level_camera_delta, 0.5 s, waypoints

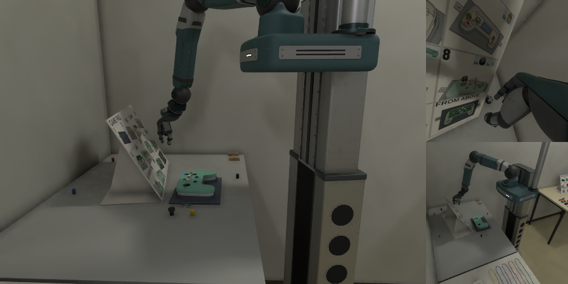R -211 294 1275, 1 100 1, -67 0 74, 22, tips 15 21 124, 15 73 126, 6 43 74. Base. Camera 1178, 0 23 97, 100 1 0

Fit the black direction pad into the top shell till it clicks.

R476541560503498497501t500501500i500499500m500500500 B500500500
